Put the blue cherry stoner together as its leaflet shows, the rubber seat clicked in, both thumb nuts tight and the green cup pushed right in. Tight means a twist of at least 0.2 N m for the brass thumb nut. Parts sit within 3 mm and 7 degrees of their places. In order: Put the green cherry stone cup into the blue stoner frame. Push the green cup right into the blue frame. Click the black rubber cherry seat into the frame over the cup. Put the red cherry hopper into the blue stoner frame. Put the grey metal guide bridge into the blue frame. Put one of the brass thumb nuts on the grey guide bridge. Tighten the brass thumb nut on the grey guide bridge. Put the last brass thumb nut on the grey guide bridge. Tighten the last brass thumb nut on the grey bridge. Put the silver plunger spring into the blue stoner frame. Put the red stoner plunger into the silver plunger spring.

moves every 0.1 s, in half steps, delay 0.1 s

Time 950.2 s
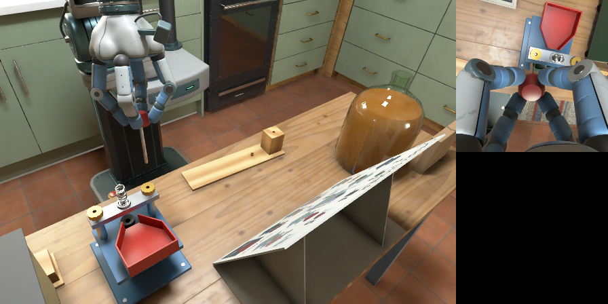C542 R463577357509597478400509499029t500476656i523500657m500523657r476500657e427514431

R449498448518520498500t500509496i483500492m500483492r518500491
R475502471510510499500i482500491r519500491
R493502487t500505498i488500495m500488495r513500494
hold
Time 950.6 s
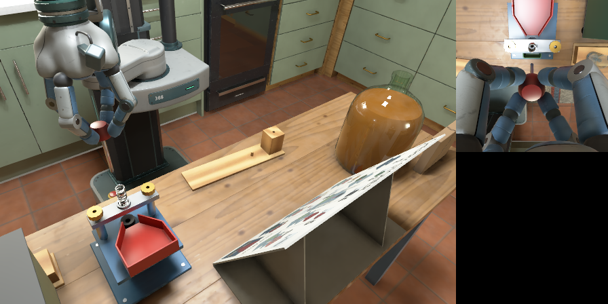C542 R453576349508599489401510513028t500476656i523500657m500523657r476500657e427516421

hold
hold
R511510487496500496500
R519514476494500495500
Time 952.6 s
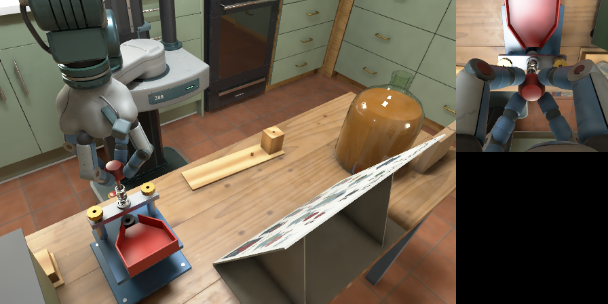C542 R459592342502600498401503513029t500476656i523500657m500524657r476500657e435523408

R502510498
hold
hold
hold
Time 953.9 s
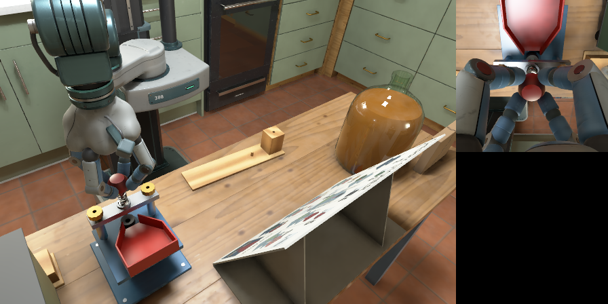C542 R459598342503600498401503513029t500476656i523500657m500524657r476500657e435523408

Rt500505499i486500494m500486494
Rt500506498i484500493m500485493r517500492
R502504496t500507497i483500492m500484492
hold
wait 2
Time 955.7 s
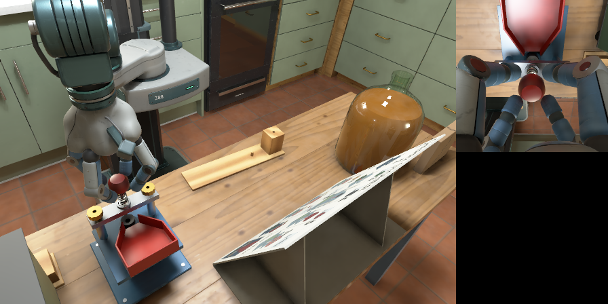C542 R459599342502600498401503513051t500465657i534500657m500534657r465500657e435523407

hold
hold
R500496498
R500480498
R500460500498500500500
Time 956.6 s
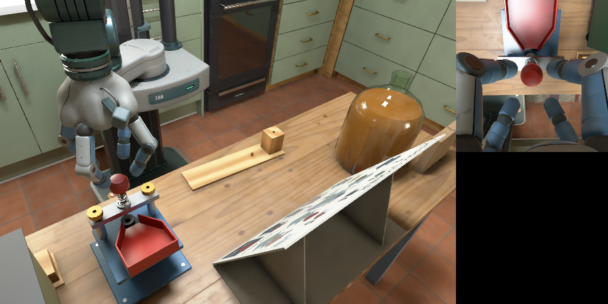C542 R459586344504598483401507513065t500457657i542500657m500541657r458500657e431517419

R496480522462502496500
R496480522462502496500
R498480522462500496500
R500480520462500498500
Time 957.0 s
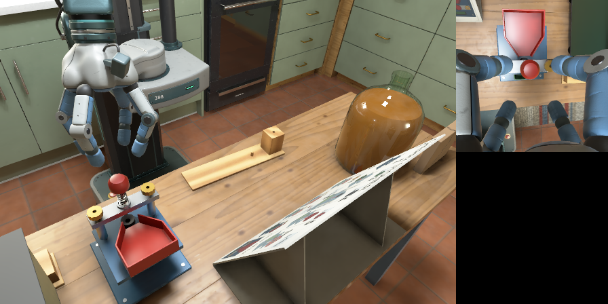C542 R458581348507590456401513511070t500456657i545500657m500544657r456500657e423513437

R498482518464500498500
R498484516468500496500
R499490512476500497500
R501494508482500498500
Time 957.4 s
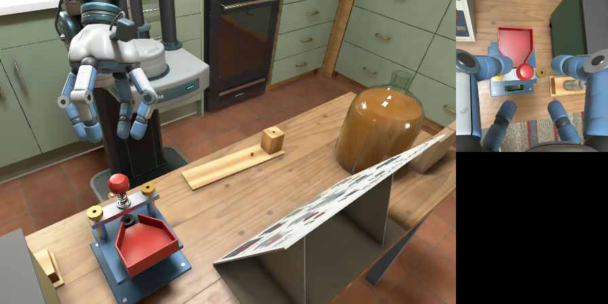C542 R457577351508578438402517508070t500456657i545500657m500544657r456500657e415513448

R502498502
hold
hold
hold
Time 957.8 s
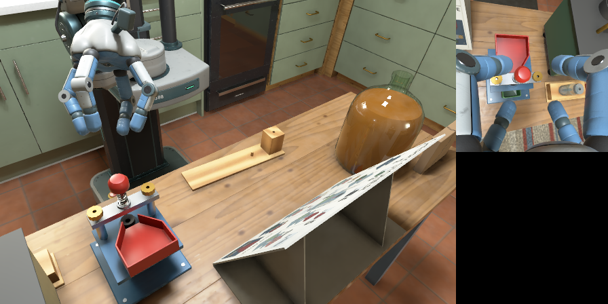C542 R457576352509574434402518507070t500456657i545500657m500544657r456500657e414513449

hold
hold
hold
hold
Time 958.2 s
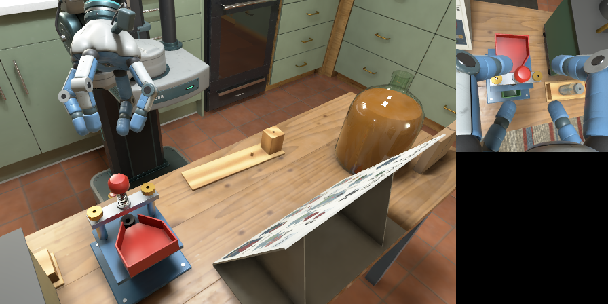C542 R457576352509574434402518507070t500456657i545500657m500544657r456500657e414513449

hold
hold
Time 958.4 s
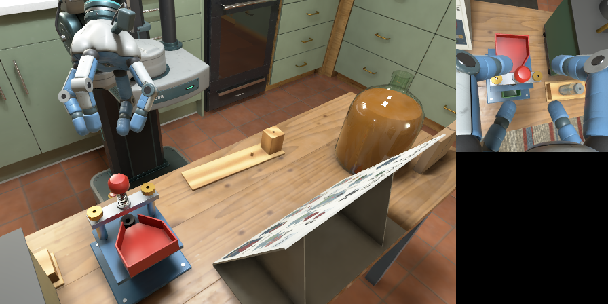C542 R457576352509574434402518507070t500456657i545500657m500544657r456500657e414513449

hold
R502502498
done
